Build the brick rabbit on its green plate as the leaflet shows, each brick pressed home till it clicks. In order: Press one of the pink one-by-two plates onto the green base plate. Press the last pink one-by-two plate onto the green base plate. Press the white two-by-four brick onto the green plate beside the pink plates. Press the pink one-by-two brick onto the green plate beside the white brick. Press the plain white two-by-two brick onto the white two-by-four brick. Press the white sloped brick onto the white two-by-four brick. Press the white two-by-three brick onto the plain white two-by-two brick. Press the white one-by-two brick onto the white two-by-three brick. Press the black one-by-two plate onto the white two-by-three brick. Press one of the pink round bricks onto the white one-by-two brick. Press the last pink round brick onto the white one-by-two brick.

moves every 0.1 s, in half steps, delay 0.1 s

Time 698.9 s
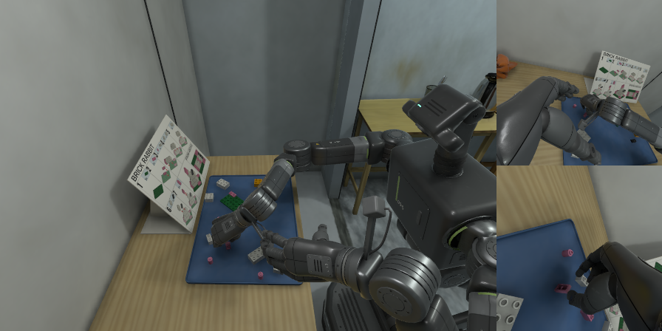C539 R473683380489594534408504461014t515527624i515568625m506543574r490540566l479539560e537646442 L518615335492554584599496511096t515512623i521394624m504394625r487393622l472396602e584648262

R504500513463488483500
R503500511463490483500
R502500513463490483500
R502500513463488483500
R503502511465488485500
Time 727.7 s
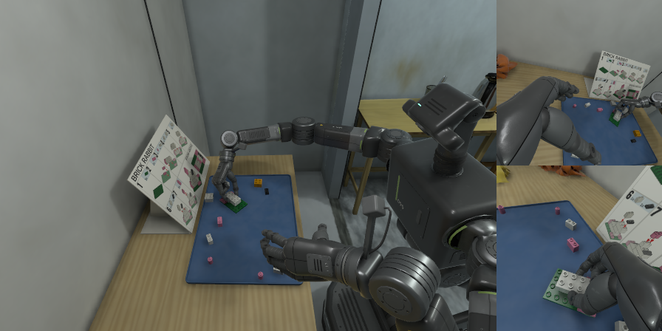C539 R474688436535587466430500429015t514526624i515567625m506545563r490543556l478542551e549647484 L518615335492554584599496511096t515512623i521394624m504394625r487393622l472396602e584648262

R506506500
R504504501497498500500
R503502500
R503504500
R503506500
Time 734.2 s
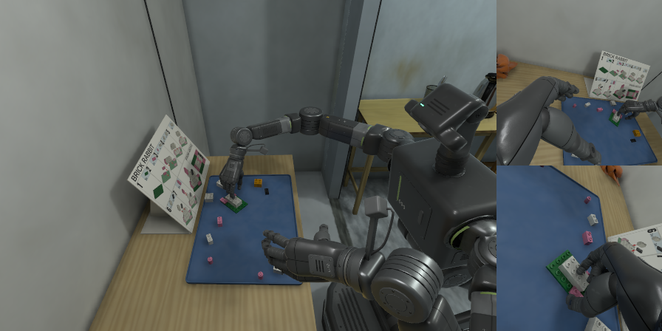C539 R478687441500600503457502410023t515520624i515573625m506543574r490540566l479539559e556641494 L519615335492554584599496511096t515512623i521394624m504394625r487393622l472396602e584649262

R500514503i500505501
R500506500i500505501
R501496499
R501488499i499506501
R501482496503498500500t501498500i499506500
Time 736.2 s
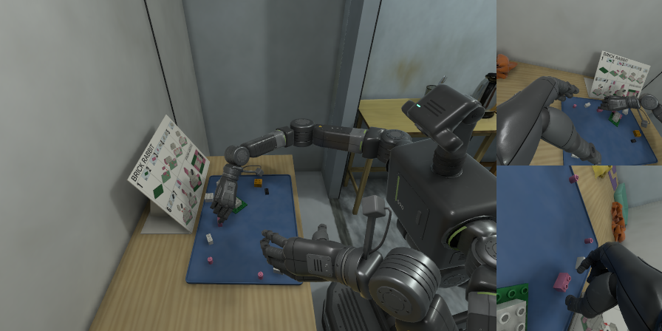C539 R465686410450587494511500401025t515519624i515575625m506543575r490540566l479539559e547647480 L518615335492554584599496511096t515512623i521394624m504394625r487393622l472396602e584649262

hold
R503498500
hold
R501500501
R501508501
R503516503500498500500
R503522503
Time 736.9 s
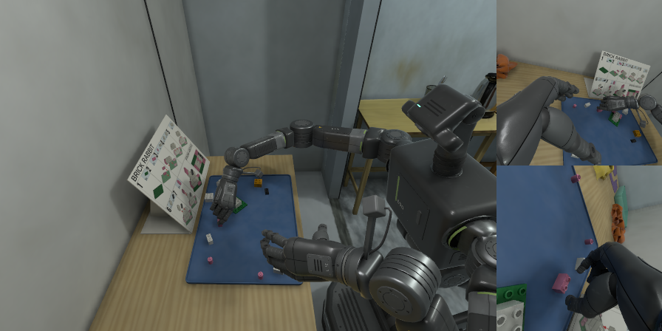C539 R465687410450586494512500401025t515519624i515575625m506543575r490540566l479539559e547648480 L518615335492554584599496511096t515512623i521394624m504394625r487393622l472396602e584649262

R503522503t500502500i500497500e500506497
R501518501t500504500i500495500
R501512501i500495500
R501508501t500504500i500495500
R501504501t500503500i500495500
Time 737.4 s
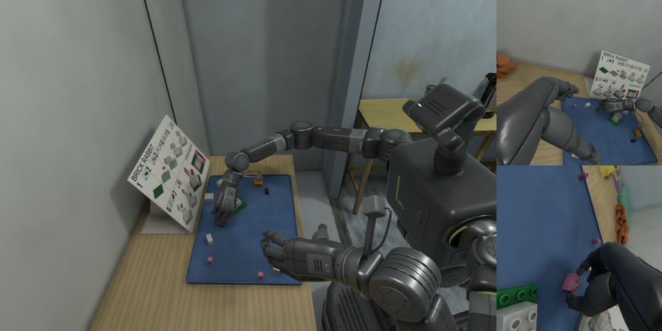C539 R465692410450586494513500401020t515522624i515571625m506543575r490540566l479539559e547649480 L518615335492554584599496511096t515512623i521394624m504394625r487393622l472396602e584648262

Rt500503500i500495500
Rt500504500i500499500
R503498500i501495499m500500499
Rt501511497i502487496m500500497r500501498l500500498
R504496501500504500500t502519494i503479493r500500497
R509492506500510500500t502521494i503479493m500500497r500500497l501500497
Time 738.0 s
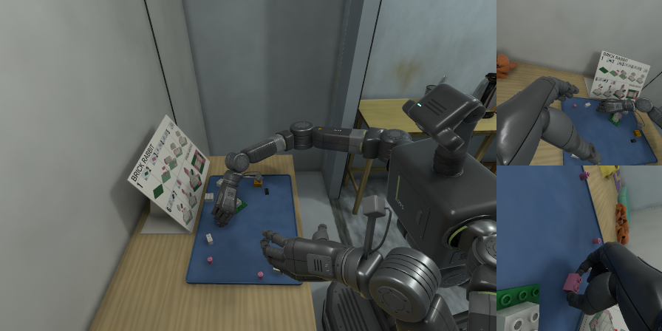C539 R465692410450586494513500401016t515525624i515567625m507543573r490540566l479539559e547649480 L518615335492554584599496511096t515512623i521394624m504394625r487393622l472396602e584648262

R516484515500520500500m500500497r500500497
R523476522500530500500m500500497r500500497l501501498
R528470525499538501500m500500497r500500497l500500498
R531468525499540501500m500500497r500500497l500500498
R531468525499542499500
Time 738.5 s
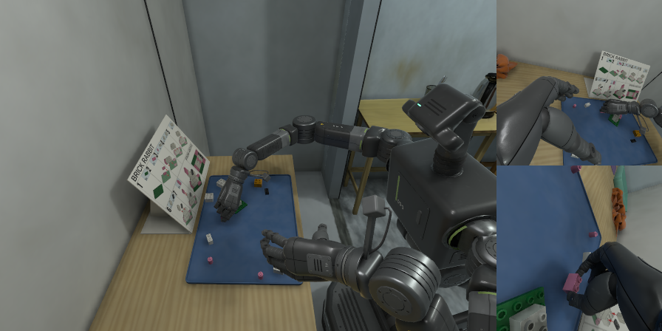C539 R469687415450586505490500400014t515525624i515566625m507543568r490540560l479540555e552644489 L518615335493554584599496511096t515512623i521394624m504394625r487393622l472396602e584648262

R531470525499542499500m500500497r500501497l500501498e519464527
R531470525499544499500
R530472527500544500500
R530480527500544500500m500501498r499501499l500501498
R528494525500542500500
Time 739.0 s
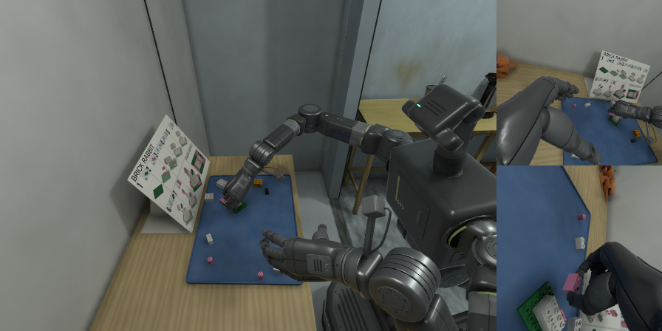C539 R476681421454586520459500409014t515525624i515566625m507543565r490541557l479541553e556638494 L518615335493554584599496511096t515512623i521394624m504394625r487393622l472396602e584649262

R528512525500540500500
R524522524499538499500m500501499r500501499
R519520518499528499500
R513510510500516500500
R507504504
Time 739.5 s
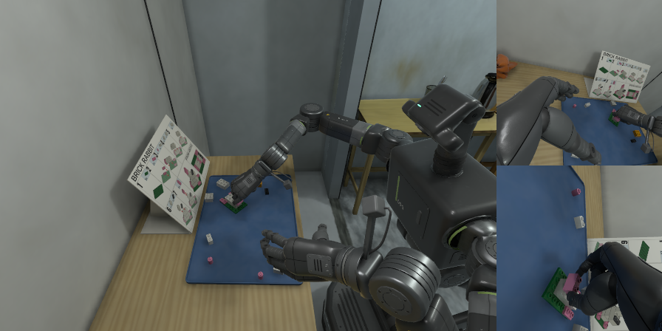C539 R482684427463587533432499426015t515525624i515566625m507545563r490542556l478542551e558639496 L518615335493554584599496511096t515512623i521394624m504394625r487393622l472396602e584649262

hold
hold
hold
R501498499501504499500
R500500497
R500506494500504500500
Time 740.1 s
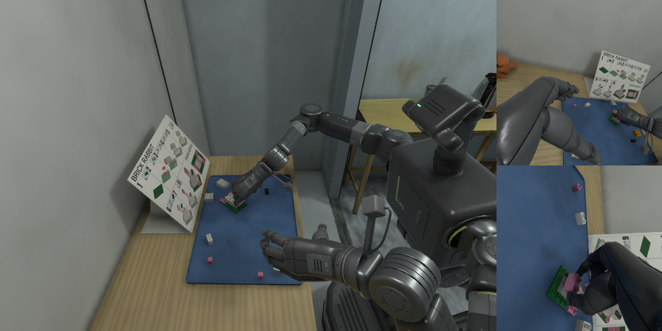C539 R483685428465587536429500429015t515525624i515566625m507545563r490542556l478542551e557639495 L518615335492554584599496511096t515512623i521394624m504394625r487393622l472396602e584649262

R500514497500504500500
R501520499
R500520500
R500514500
R501506501
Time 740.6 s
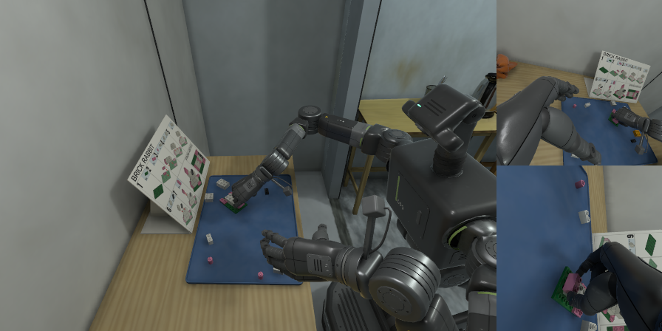C539 R482689427466587536428501431015t515525624i515566625m507545563r490542556l478542551e556641495 L518615335492554584599496511096t515512623i521394624m504394625r487393622l472396602e584649262

R501502501
R501502501
R501504501
R501506501
R501510501t504521494r500501500
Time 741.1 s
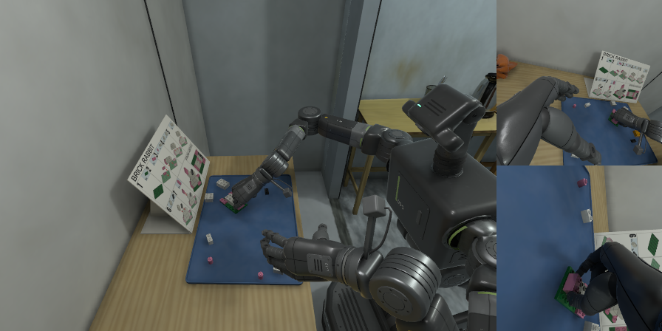C539 R482690427465587536428500431015t515525624i515566625m507545563r490542556l478542551e556641495 L518615335492554584599496511096t515512623i521394624m504394625r487393622l472396602e584649262

R503512503
R503514503
R503514503
R503514503
R503514503
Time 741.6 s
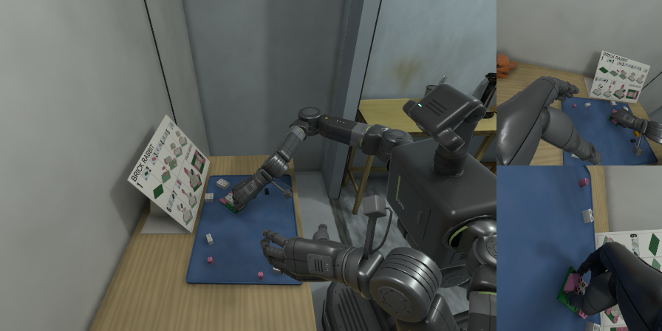C539 R482691427465586536428500431015t514525624i515566625m507545563r490543556l478542551e556642495 L518615335492554584599496511096t515512623i521394624m504394625r487393622l472396602e584649262

hold
hold
R503508503t502511498i501490498
R501502501t501500500i500499500
R501498501t500499500i500501500e499492499
R500496503t500499500i500501500
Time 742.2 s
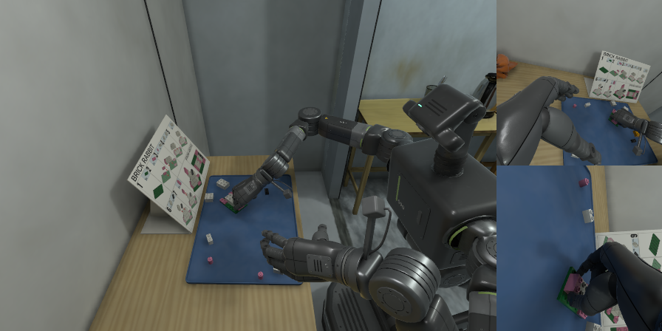C539 R482691427465587536428500431017t514524624i515567625m507545563r490543556l478542551e556642495 L518615335493554584599496511096t515512623i521394624m504394625r487393622l472396602e583649262

R501492501t500499500i500502500
R501492501t500501500i500499500
R503490500t500495500i500505500m500500501r500500501l500500501
R500486503t501496500m500499505r500498503l500499504
R493476504500494500500i500505500m500498507r500499503l500499503
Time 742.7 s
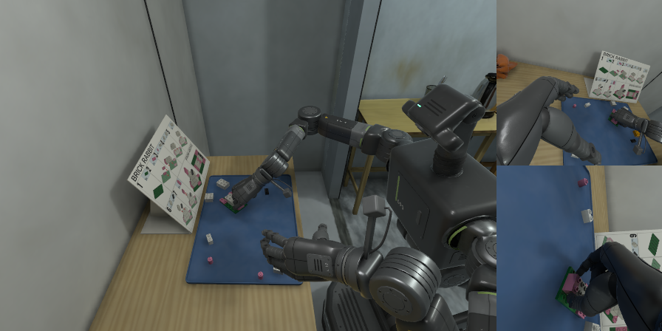C539 R482690427466587536428500431022t514521624i515571625m507545563r490543557l478542551e556641495 L518615335492554584599496511096t515512623i521394624m504394625r487393622l472396602e584649262

R482468510500486500500m500498508r500498506l501498505
R468468519501474501500m500500506l500500503
R456476527500464500500m500500504r500500504l500500503
R448488530500458500500i500501500r500500502l500500502
R445496530499458501500r500500502
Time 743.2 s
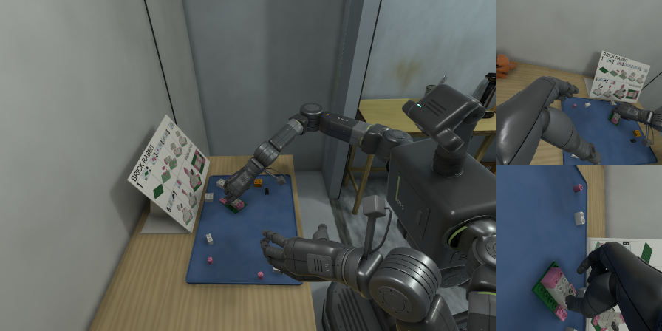C539 R473684432459587528446501416025t515519624i515574625m507543573r490541564l478540558e558638497 L518615335492554584599496511096t515512623i521394624m504394625r487393622l472396602e584649262

R445502530500458503500m499500501
R445504530500458503500r500500502l501500501
R445506530501456501500
R445508530500456500500
R448508530500458500500l500499501
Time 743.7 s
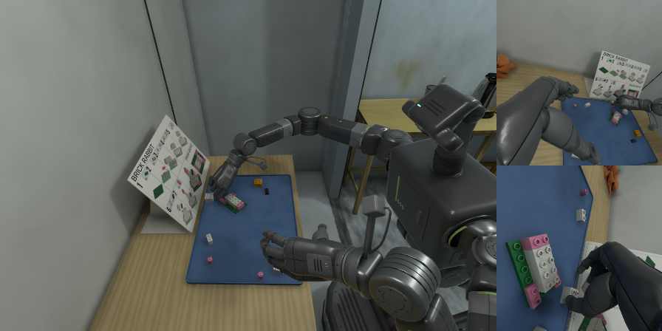C539 R459685439451586511479501402025t515519624i515575625m506543574r490541566l479540559e554643492 L518615335492554584599496511096t515512623i521394624m504394625r487393622l472396602e584649262

R454506524500462503500
R466502517500470503500
R482500510500482503500
R493498507501492501500
R500498503
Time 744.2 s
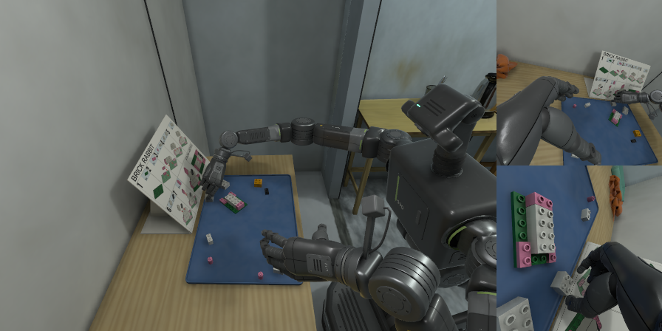C539 R451687442449586500500500400025t515519624i515575625m506543574r490541566l479539560e548646483 L518615335492554584599496511096t515512623i521394624m504394625r487393622l472396602e584649262

hold
hold
hold
R503506500
R503516500
R503522500
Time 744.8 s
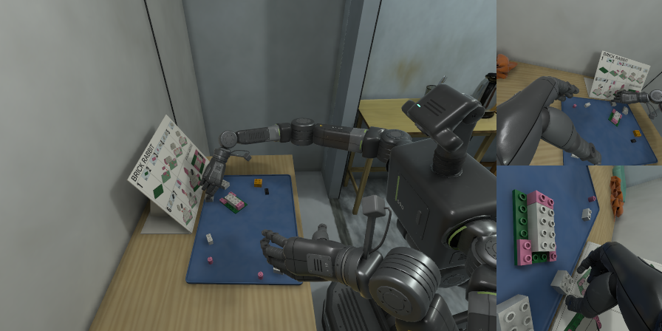C539 R451688442449586500500500400025t515519624i515575625m506543574r490541566l479539560e548647482 L518615335492554584599496511096t515512623i521394624m504394625r487393622l472396602e584649262

R503520500t500502500i500497500
R503516500t500505500i500495500
R503510500i500495500e499500496
R500506500t500504500i500495500
Rt500504500i500495500
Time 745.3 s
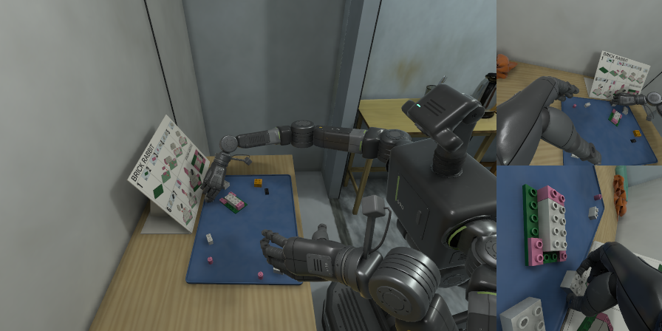C539 R451692442449586500500500400020t515523624i515572625m506543574r490541566l479539560e548649482 L518615335493554584599496511096t515512623i521394624m504394625r487393622l472396602e584649262

R503502500i500495500
Rt500499500i500497500
Rt501507499i501492498m500501499r500500499l500500499
R503498500t502515496i502485495m501500497r500500497l501500497
R506494500499496501500t503522494i503479493
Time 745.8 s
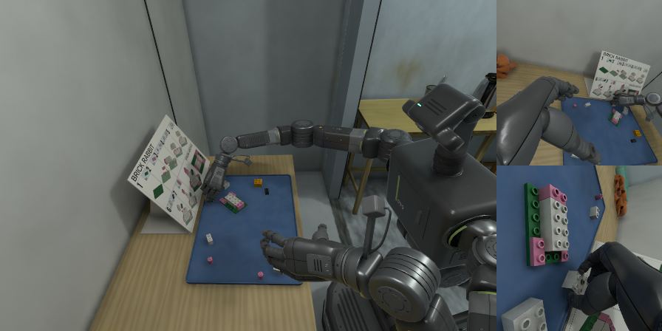C539 R451693442449586500500500400015t515525624i515567625m506543573r490541565l479539559e548648482 L518615335492554584599496511096t515512623i521394624m504394625r487393622l472396602e584648262

R511486500499490501500m500500497r500500497l501501497
R523472500500478500500t502521494m500500497r500500497l501501497
R533460498500468500500m500500497r500500497
R540452497500462500500m500500497r500500497l500500498
R542454497500458500500m500500497r500500497l500500498
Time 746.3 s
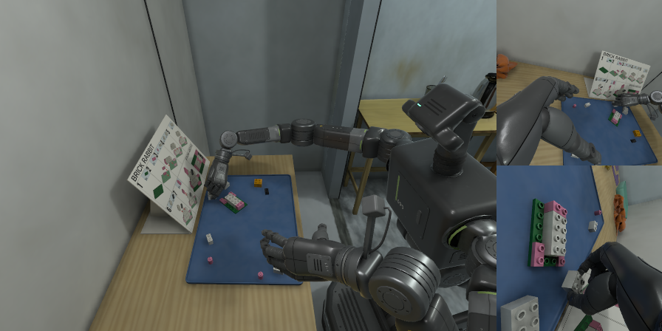C539 R456686441449585490520500402014t515526624i515567625m507543568r490540561l479540554e548647483 L518615335492554584599496511096t515512623i521394624m504394625r487393622l472396602e584648262

R544462495500456500500
R544474495500456500500m500500497r500501497l500501498
R542488497501458499500
R541498495501458499500
R540508494500458497500m500501498r499501499l500501499e489496477
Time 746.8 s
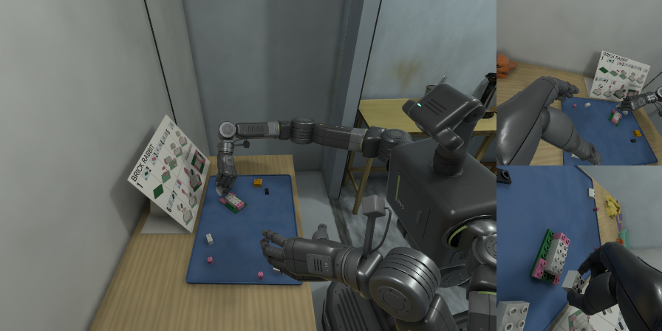C539 R467681440456585473554501416014t515526624i515567625m507543564r490541557l479541552e547645481 L518615335492554584599496511096t515512623i521394624m504394625r487393622l472396602e584648262

R538514495499462499500e489498483
R527512498500472500500
R518506498500482500500m500501500r500501499
R510502499
hold
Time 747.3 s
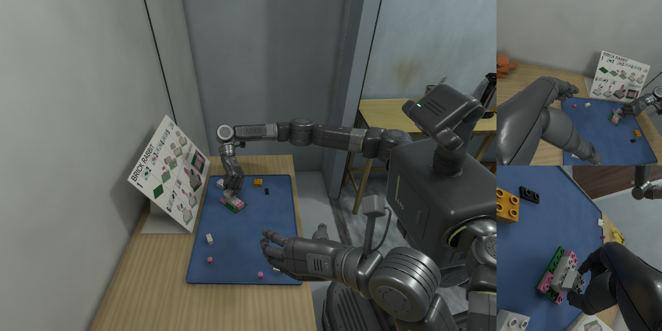C539 R472684439463585463570500429015t515526624i515567625m507545563r490542556l478542551e546645479 L518615335492554584599496511096t515512623i521394624m504394625r487393622l472396602e584649262

hold
hold
R503502500501502501500
R503506500503502503500
R503506500
R503504500500500503500
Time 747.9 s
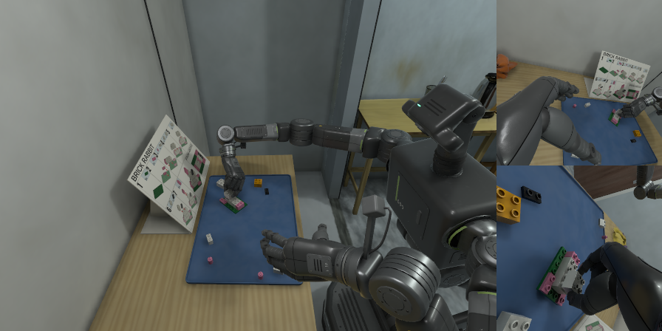C539 R473685438462586465570502428015t515526624i515567625m507545563r490543556l478542551e546645480 L518615335493554584599496511096t515512623i521394624m504394625r487393622l472396602e584649262

R503502500
R501504501
R501504501
R501506501
R503510503
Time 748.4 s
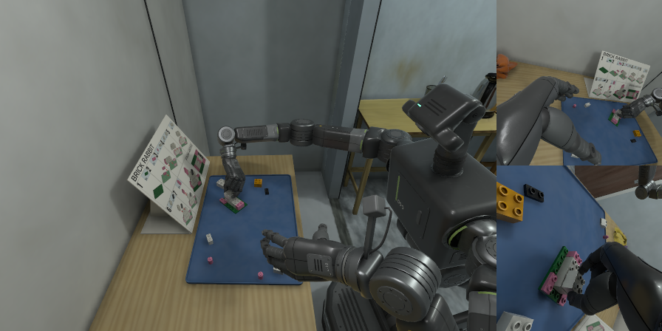C539 R473686438461585464570502429015t515526624i515567625m507545563r490543556l478542551e547646481 L518615335492554584599496511096t515512623i521394624m504394625r487393622l472396602e584649262

R503514503
R501516504
R501518504
R501518504
R501522504
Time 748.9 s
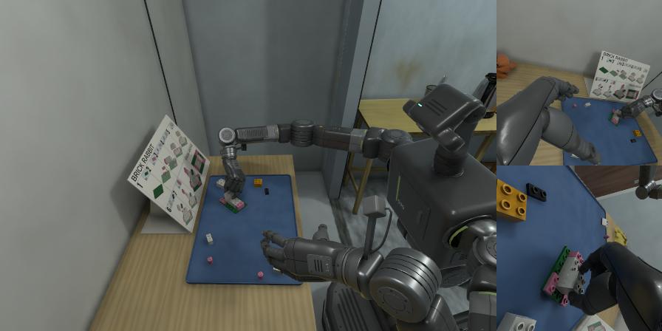C539 R473687439461585464570502428015t514526624i515567625m507545563r490543556l478542551e547647481 L518615335492554584599496511096t515512623i521394624m504394625r487393622l472396602e584649262

hold
R501520504
hold
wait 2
R501510501t502510498i502489498
R500502500t501500500i500499500
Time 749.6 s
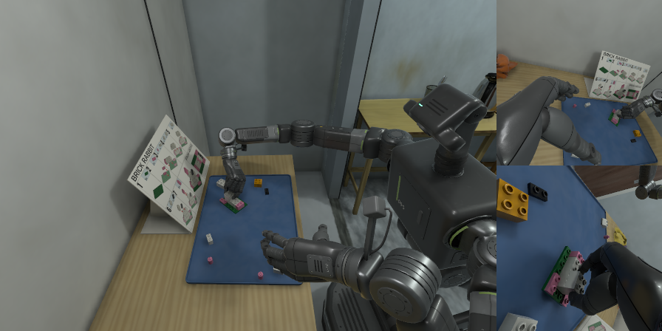C539 R473687439461584464570502428015t513526624i515567625m507545563r490543556l478542551e547647481 L518615335492554584599496511096t515512623i521394624m504394625r487393622l472396602e584649262

R501496499t500499500i500501500
R501494499t500499500i500502500
R501494499t500498500i500502500
R501492499t500501500i500499500
R503484500t500495500i500505500m500499502r500499501l500499501
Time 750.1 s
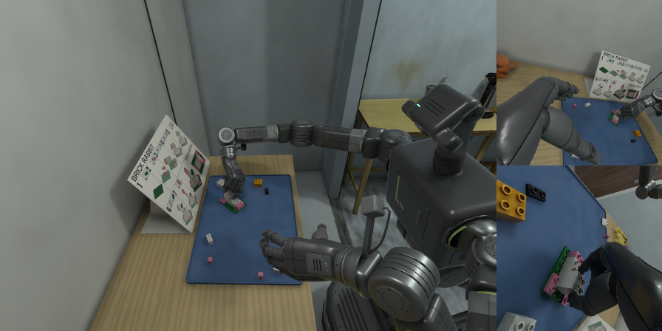C539 R472686438461585465570502428019t513523624i515569625m507545563r490543556l478542551e547647481 L518615335493554584599496511096t515512623i521394624m504394625r487393622l472396602e584649262

R506476497t501496500m500499505r500497503l501498503
R511466486500498500500t502496500m500498507r500498506l500498505
R521462467501494499500m500499507r500499504
R535470439501488499500m500500506r500500503
R549484416501484499500r500500502l501500502e501498501
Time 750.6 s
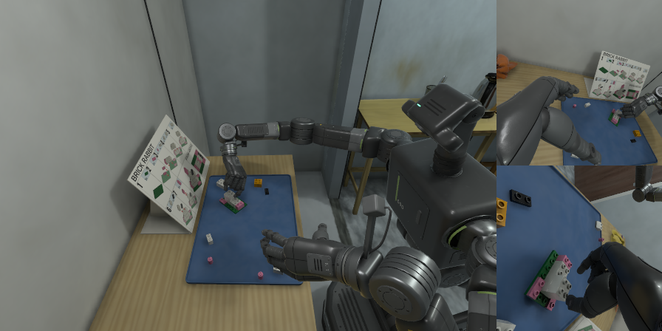C539 R476679432463586464573502431024t515519624i515574625m507543572r490540561l478539556e547644481 L518614335492554584599496511096t515512623i521394624m504394625r487393622l472396602e584648262

R557496402500482500500r500500502e499502499
R559498401499482499500m500500501r500500502l501500502e491504489
R557502399500480497500r500500502l500500502e489508477
R557506399500480497500r500500502e486510469
R557508399501480499500r500500502e484510465
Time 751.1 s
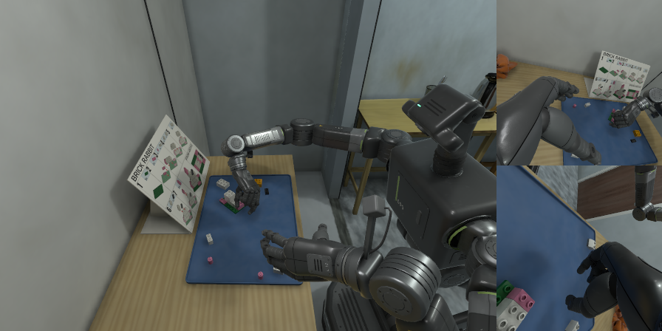C539 R488679410470586460582502442025t515519624i515574625m507543574r490540564l479539558e546645480 L518615335492554584599496511096t515512623i521394624m504394625r487393622l472396602e584649262

R557512399501482499500e484514459
R559516401501482499500e481512453
R557516402499482499500e481510451
R557516402499480499500e480510444
R556516403500482497500e481512436
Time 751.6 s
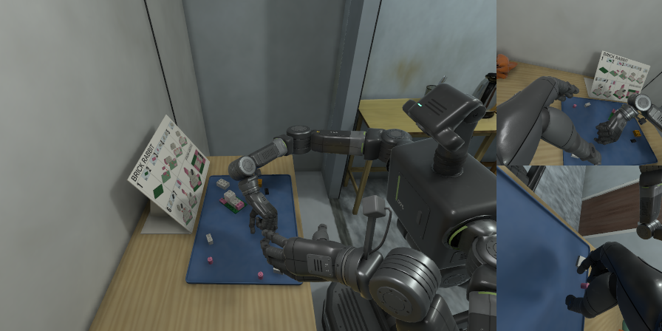C539 R504684382478587456590501457025t515519624i515574625m507543574r490540566l478539559e541648468 L518615335492554584599496511096t515512623i521394624m504394625r487393622l472396602e584649262

R556514403501482499500e481510431
R550512412501484499500e485508432
R538508436500488500500e491506449
R522500463499492499500e496502468
R511498489
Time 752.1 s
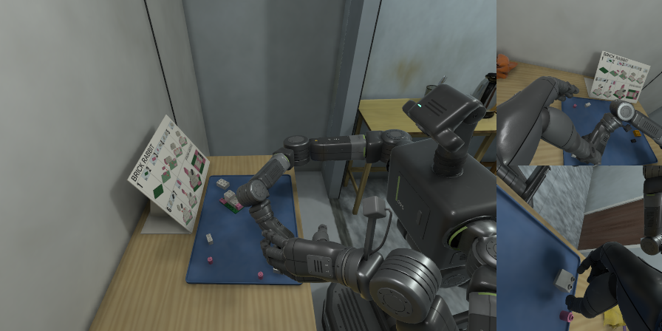C539 R514686364484588455595501468025t515519624i515574625m507543574r490540566l478539559e538649455 L518615334492553584599496511096t515512623i521394624m504394625r487393622l472396602e584648262

hold
R500498503
hold
hold
hold
hold
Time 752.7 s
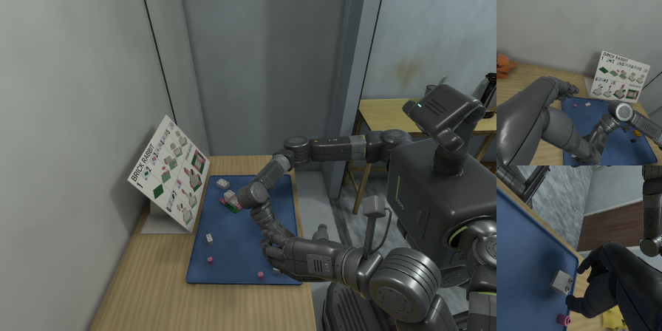C539 R515687363485588454595500469025t515519624i515574625m507543574r490540566l478539559e538649454 L518615335492554584599496511096t515512623i521394624m504394625r487393622l472396602e584648262

R501498504
hold
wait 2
R501506501
R501516501499500501500
R501522501
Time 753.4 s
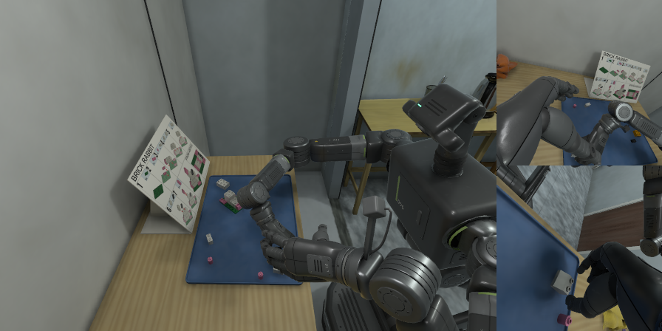C539 R515687363485588454595500469025t515519624i515574625m507543574r490540566l478539559e538650454 L518615335492554584599496511096t515512623i521394624m504394625r487393622l472396602e584648262

R501520501t500502500i500498500
R501514501t500505500i500496500
R501510501i500496500
R501506501t500504500i500496500
R501504501t500503500i500496500
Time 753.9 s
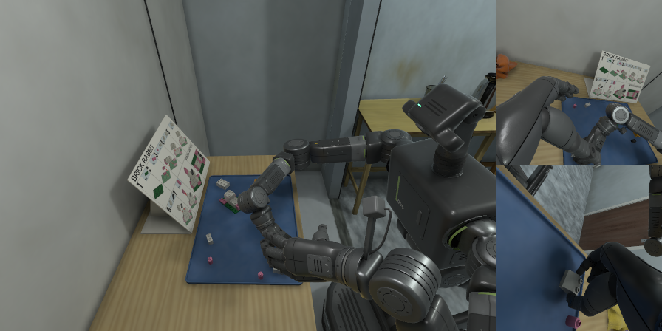C539 R514692363485587453595500469018t515524624i515571625m507543574r490540566l478539559e538653454 L518615335492554584599496511096t515512623i521394624m504394625r487393622l472396602e584648262

Rt500503500i500496500
Rt500501500i500501500
Rt501506499i501493499r500500499
R501498504t501514496i502485496m500500497r500500497l501500498
R499496507500504500500t502520494i503479494
R496494513500508500500m500500497r500500497l501501497
R492486526500520500500t502520494i503479493m500500497r500500497
